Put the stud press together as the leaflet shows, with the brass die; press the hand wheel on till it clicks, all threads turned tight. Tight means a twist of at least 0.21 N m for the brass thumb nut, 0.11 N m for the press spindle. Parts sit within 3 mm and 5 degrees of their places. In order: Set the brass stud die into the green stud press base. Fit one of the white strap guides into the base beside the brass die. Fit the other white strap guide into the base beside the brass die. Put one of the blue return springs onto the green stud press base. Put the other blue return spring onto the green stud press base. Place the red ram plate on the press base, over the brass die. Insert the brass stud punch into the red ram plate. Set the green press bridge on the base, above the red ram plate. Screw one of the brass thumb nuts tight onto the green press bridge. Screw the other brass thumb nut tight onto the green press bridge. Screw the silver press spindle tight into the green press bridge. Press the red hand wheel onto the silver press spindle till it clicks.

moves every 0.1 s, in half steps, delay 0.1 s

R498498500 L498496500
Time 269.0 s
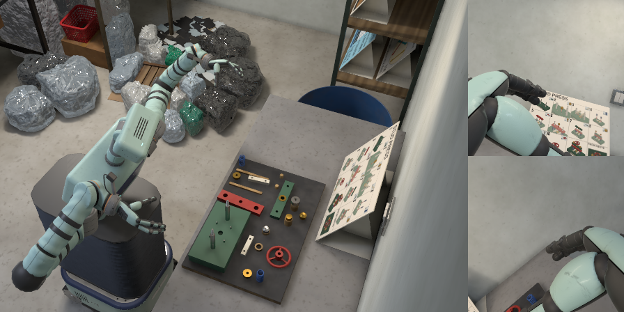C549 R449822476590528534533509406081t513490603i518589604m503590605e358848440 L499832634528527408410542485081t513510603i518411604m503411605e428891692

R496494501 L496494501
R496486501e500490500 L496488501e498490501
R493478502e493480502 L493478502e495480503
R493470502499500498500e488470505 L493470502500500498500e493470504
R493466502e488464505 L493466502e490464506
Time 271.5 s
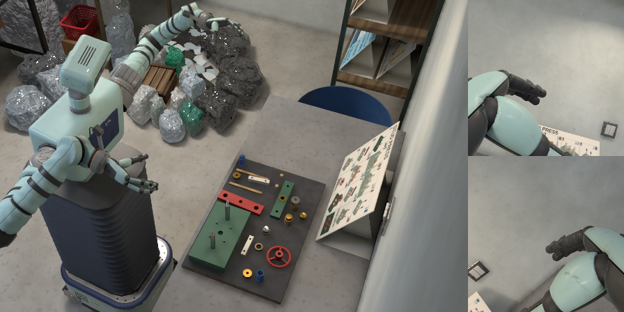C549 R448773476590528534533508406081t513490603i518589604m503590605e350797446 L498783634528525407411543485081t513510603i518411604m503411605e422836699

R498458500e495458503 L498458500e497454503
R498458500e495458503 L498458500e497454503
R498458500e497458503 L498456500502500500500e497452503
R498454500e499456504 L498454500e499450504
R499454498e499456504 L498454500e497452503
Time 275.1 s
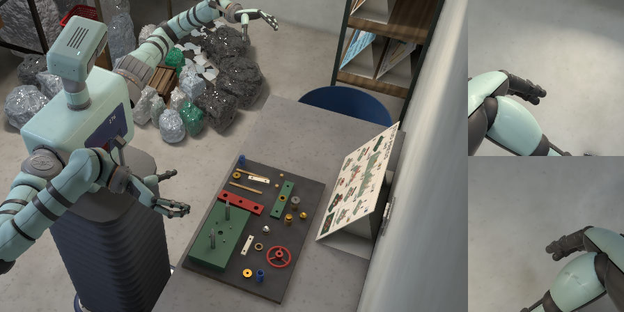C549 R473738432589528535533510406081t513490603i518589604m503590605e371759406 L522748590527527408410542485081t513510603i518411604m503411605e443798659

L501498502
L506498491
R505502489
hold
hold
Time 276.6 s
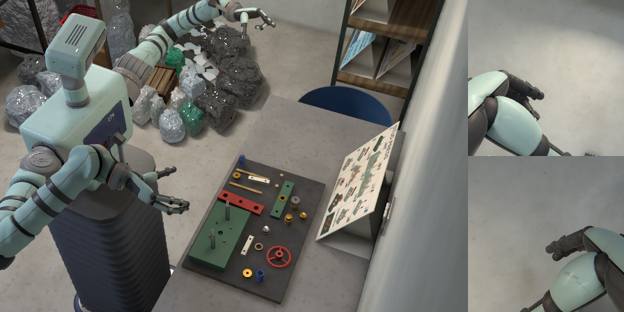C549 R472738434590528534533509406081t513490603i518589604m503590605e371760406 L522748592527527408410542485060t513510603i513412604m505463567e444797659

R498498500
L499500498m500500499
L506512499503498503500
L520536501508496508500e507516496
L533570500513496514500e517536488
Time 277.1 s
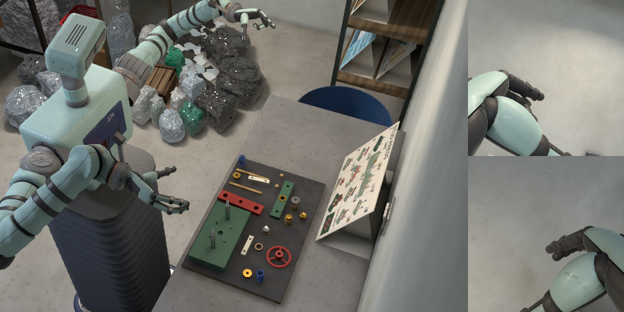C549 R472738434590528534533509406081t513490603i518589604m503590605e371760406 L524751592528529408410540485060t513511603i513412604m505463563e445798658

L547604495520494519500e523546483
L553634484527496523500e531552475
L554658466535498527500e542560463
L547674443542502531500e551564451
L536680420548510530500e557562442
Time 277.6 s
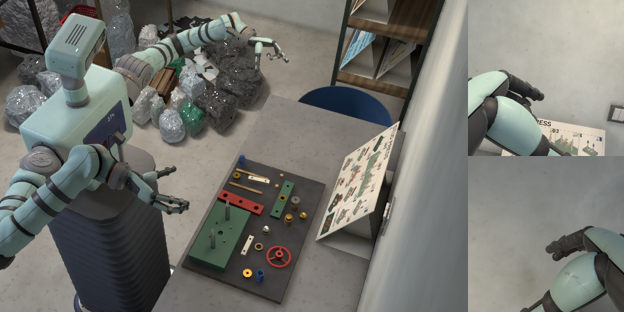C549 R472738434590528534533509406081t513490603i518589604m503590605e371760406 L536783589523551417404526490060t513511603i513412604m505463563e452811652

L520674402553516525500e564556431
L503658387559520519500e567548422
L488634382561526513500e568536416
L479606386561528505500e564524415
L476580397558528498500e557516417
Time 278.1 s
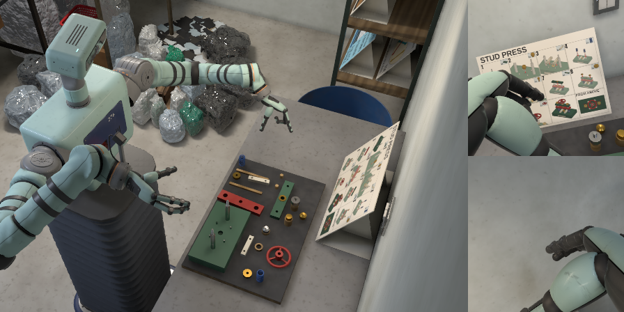C549 R473738434590528534533509406081t513490603i518589604m503590605e371760406 L540830562498588453401505514060t513511603i513412604m505463563e469826632

L474554411551526492500e550508424
L478534431542522490500
L483520451531516491500
L489508470518510492500
L493502488507504496500
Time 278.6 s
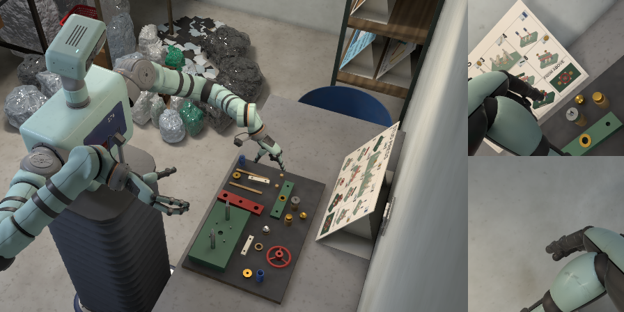C549 R472738434590528534533509406081t513490603i518589604m503590605e371760406 L534846540499600498407500536060t513511603i513412604m505463563e482828612

hold
hold
hold
hold
hold
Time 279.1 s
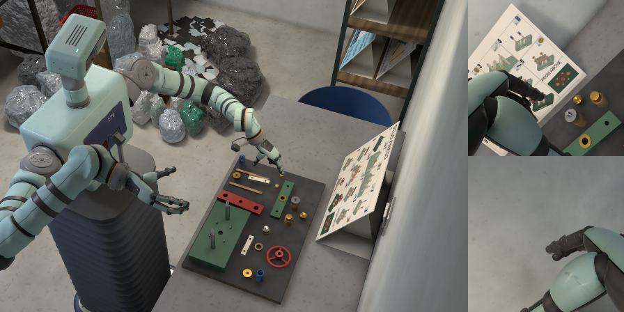C549 R472738434590528534533509406081t513490603i518589604m503590605e371760406 L534846539500600500407500537060t513511603i513412604m505463563e482828612

hold
L498494501
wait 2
L500498502i500501500
L509510496t500494501i500506501
L523526491t500489501i500511501
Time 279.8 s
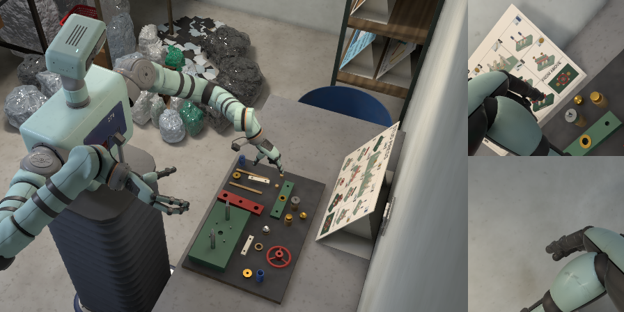C549 R472738434590528534533509406081t513490603i518589604m503590605e371760406 L534846539500600500407500537059t513510603i513414605m505463563e482828611

L537540484t500488501i500510500
L546554480t500487500
L551560477t500488500i500507499
L555562476t500488500i500510500
L555564478t500491500i500509500m500500499
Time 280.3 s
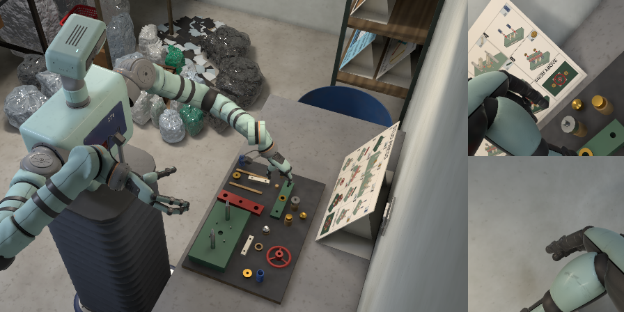C549 R472738434590528534533509406081t513490603i518589604m503590605e371760406 L546861534499600500407499537034t513492605i513429606m505463563e483831602

L555562478t499500500i500501500m500500499
L553560478t500498500i500502500m500500501
L548558479t501493499i501511498m500500499
L539546483t502478495i503525493m500500498
L528532488t500498500i500502500m500501500
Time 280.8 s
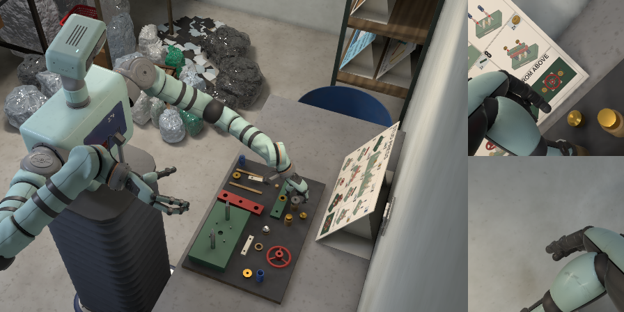C549 R472738434590528534533509406081t513490603i518589604m503590605e371760406 L560876528499600500407499537023t513486604i513437605m505463562e486830590

L514516495t499505501i498491502m500500501
Lt499511502i498485503
hold
hold
L504510501
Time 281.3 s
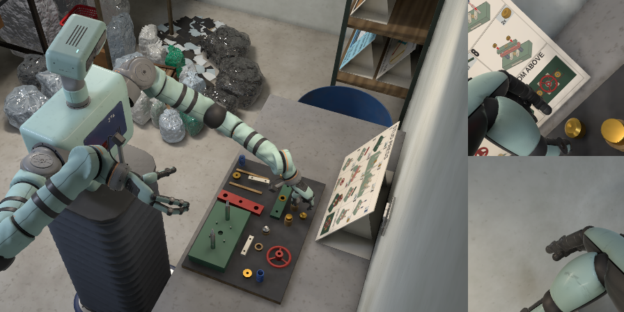C549 R472738434590528534533509406081t513490603i518589604m503590605e371760406 L564881526500600500407500537022t513485604i513436605m505463562e487829584

L507524498
L507526496500502500500
L505526495
L502524499
L500520502
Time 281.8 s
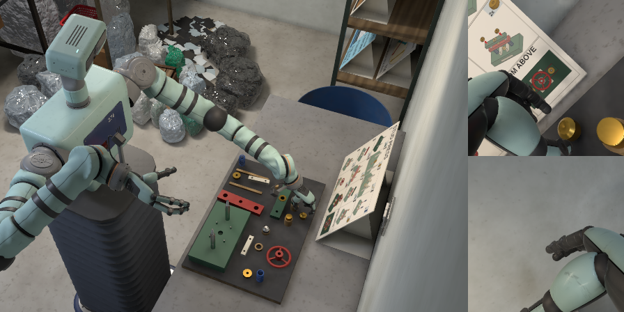C549 R472738434590528534533509406081t513490603i518589604m503590605e371760406 L566888526500600500408500538023t513485604i513436605m505463562e487828579

L498518501
L498516501
hold
L498500501
hold
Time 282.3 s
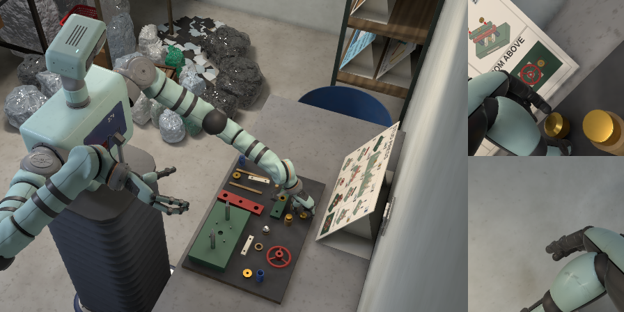C549 R472738434590528534533509406081t513490603i518589604m503590605e371760406 L566893525500600500408500538023t513485604i513436605m505463562e487828576

hold
Lt500497500i500502500
Lt500494500i500505500
hold
Lt500495500i500505500
Lt500496500i500505500
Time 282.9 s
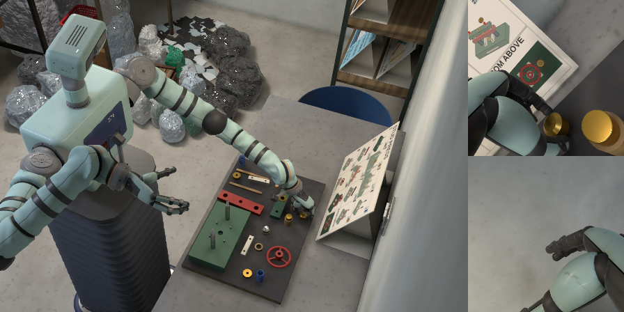C549 R472738434590528534533509406081t513490603i518589604m503590605e371760406 L566893525500600500408500538015t513480604i513440605m505463562e487828576

Lt500496500i500505500
Lt500496500i500505500
Lt500499500i500501500
Lt501494498i501507498m500500499
Lt501488496i502513496m500500497
L498494501t501484495i502516495
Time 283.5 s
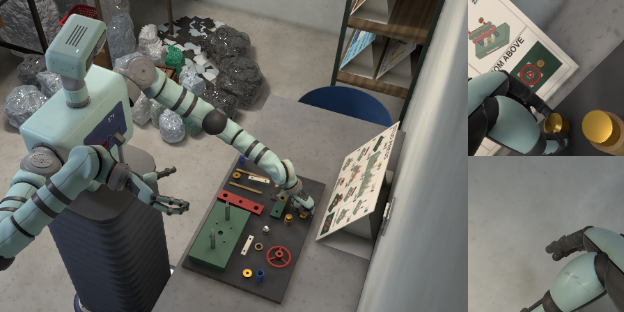C549 R472738434590528534533509406081t513490603i518589604m503590605e371760406 L566893525500600500408500538010t513477604i513444605m505463561e487828576

L496478499m500500497
L494460492500502500500m500500497
L482448473500508500500i502515495
L469442451500512500500m500500497
L454444443500516500500
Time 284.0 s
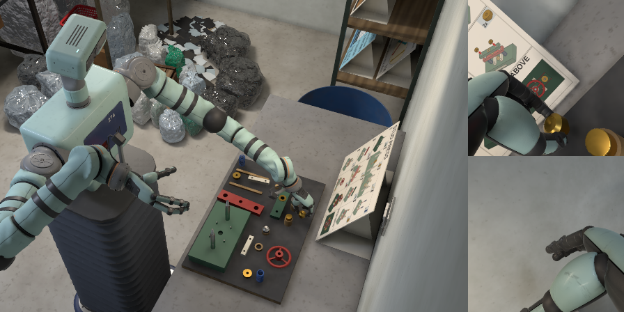C549 R472738434590528534533509406081t513490603i518589604m503590605e371760406 L563883519500600500410500543010t512477604i513445605m505463557e487828579

L440450442500518500500
L425466453500518500500t502484495m500500498e488514514
L412482464500518502500
L404492470500518502500
L403496474500518502500m500499498
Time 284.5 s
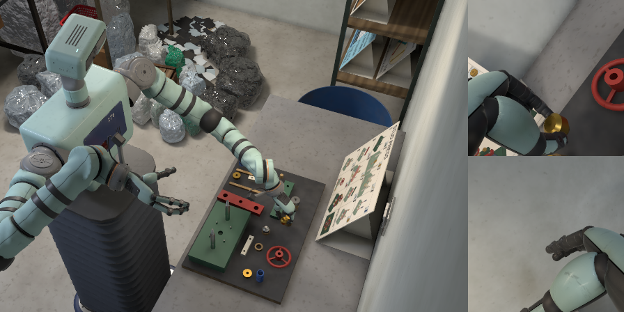C549 R472738434590528534533509406081t513490603i518589604m503590605e371759406 L542876507501600500418500557010t513476604i513445605m505463554e483834583

L403498474500516502500
L404498472500516502500
L404498472500518502500
L403500476500518502500
L401504490500518502500
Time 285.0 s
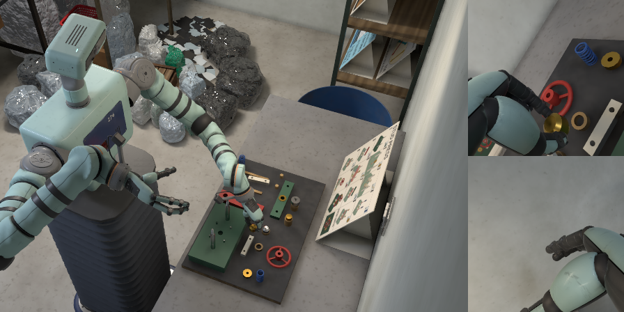C549 R472738434590528534533509406081t513490603i518589604m503590605e371759406 L515876499501600500428500570010t513476604i513445605m505462553e475842586

L404508505501518502500
L412514522501516502500
L424520533500514502500e475518545
L450526527500510502500
L476528515
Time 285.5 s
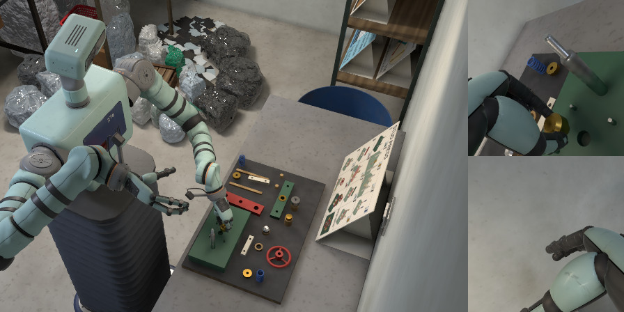C549 R472738434590528534533509406081t513490603i518589604m503590605e371760406 L494880504500600500438500579010t513476604i513445605m505462553e467847595

L492516506500502500500
L498504501
hold
hold
L500498502498500501500
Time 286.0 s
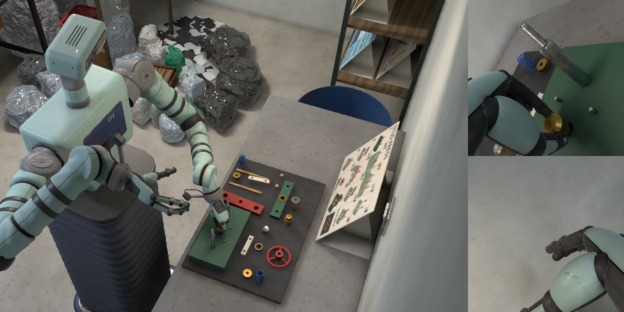C549 R472738434590528534533509406081t513490603i518589604m503590605e371760406 L493883504500600500439500579010t513476604i513445605m505462553e466848596

L500500500496500501500
L500504502
L498506501
L498508501
L500508502
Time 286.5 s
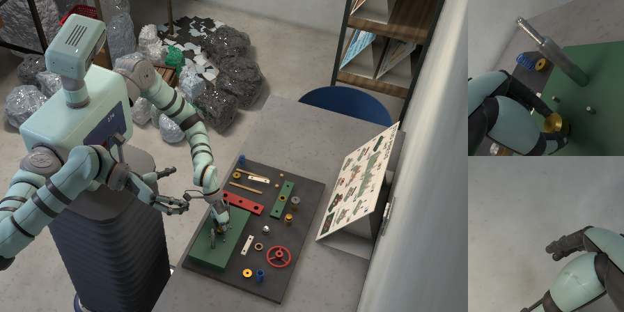C549 R472738434590528534533509406081t513490603i518589604m503590605e371760406 L493885504500600499439501579010t513476604i513445605m505462553e466848596

L500508502
L498506501t501485495
L498502501
hold
L499498504
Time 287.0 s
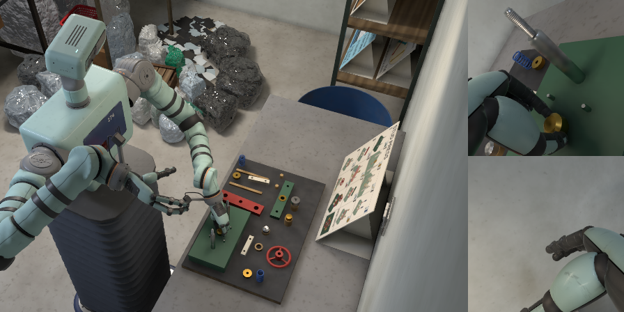C549 R472738434590528534533509406081t513490603i518589604m503590605e371760406 L493887504500600499439501579010t513476604i513445605m505462553e465849596

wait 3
L500498502
hold
hold
Lt500492498i501508498
Lt500501500i500501500
Li500499500
Lt500501500i500498500
Lt500502500i500498500
Lt500502500i500497500
Lt500509500i500492500m500501504
Lt500514500i500487500m500500505
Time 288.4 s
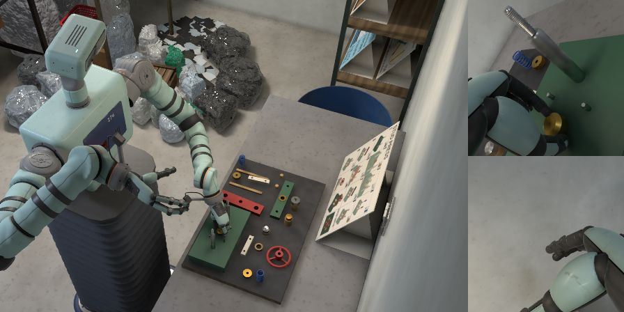C549 R472738434590528534533509406081t513490603i518589604m503590605e371760406 L494887504500600499439501579017t512481604i512440605m505462553e465849596

Lt500518500i500483500m500500505
Lt500519500i500482500m500500505
Lt500519499i500482498m500500504
Li501487498m500501504
hold
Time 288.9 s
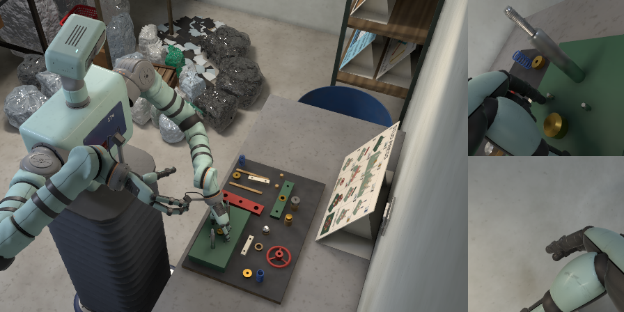C549 R472738434590528534533509406081t513490603i518589604m503590605e371760406 L493887504500600499439501579057t512508604i512414604m505463561e465849596

hold
hold
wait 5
L500486502
L500468502
L503464497500506498500
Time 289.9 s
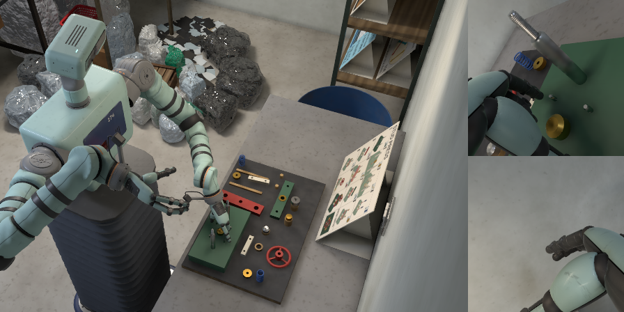C549 R472738434590528534533509406081t513490603i518589604m503590605e371760406 L494884504500600498439501579060t512510603i513411604m505464562e466848596

L507468489501514496500
L511474480501524494500
L514478475501530494500
L517480473501534494500
L517482473499534494500
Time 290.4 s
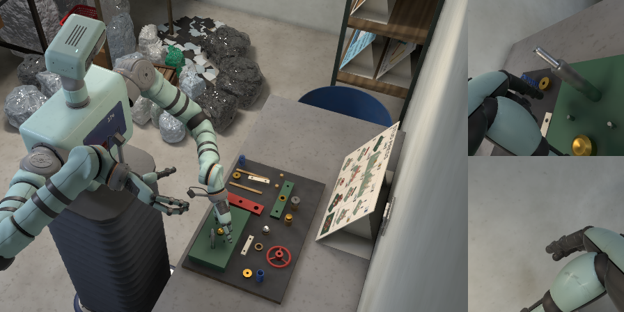C549 R472738434590528534533509406081t513490603i518589604m503590605e371760406 L497878499504600500456502590060t512510603i513411604m505464562e472844593

L518486478500534492500
L518488484502534492500
L519492490501534494500
L522498495499534494500
L522504501500534492500
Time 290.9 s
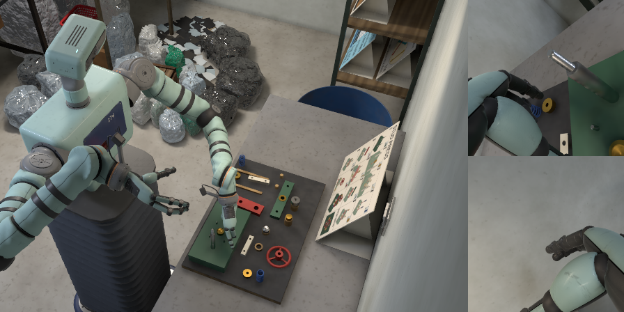C549 R472738434590528534533509406081t513490603i518589604m503590605e371760406 L502876493511599499488503599060t512510603i513411604m505464562e481835589

L523508508502534492500
L525512514501534494500
L526516519499534494500
L526516519500532492500
L526516519502532492500
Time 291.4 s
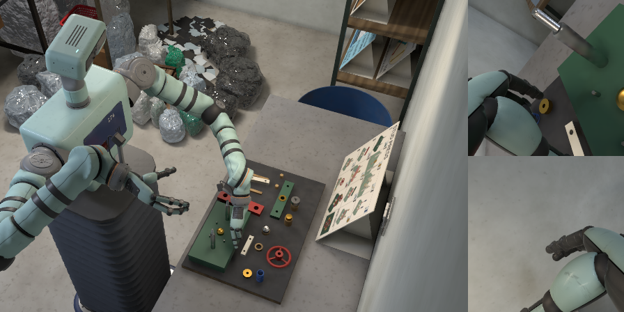C549 R472738434590528534533509406081t513490603i518589604m503590605e371760406 L511880496517598495524501597060t512510603i513411604m505464562e486830589

L522514518501528494500
L515510514501522496500
L508506508501514496500
hold
hold
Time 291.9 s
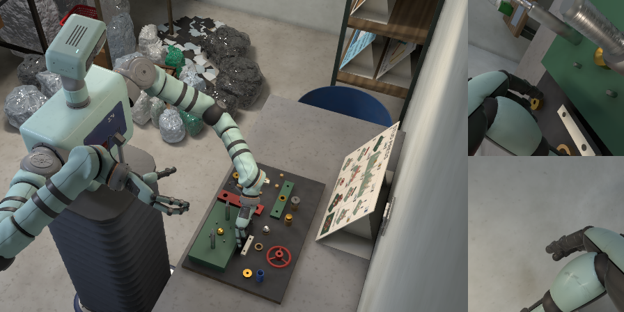C549 R472738434590528534533509406081t513490603i518589604m503590605e371760406 L515883499519598492540499591060t512510603i513411604m505464562e487829587

hold
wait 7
L500510498
L502524492
L502530490500500502500
L504530493
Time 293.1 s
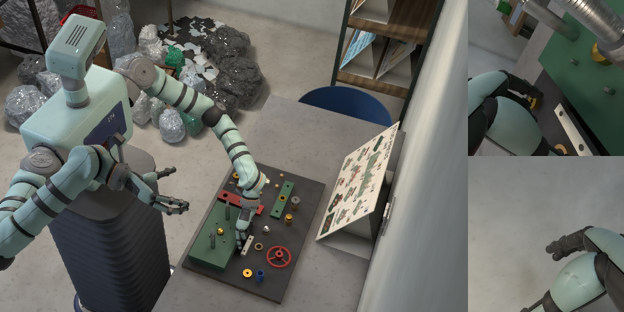C549 R472738434590528534533509406081t513490603i518589604m503590605e371760406 L515886498519598492540499592060t512510603i513411604m505464562e486830585

L503526497
L500522498
L500520500
L500516500
L501508502
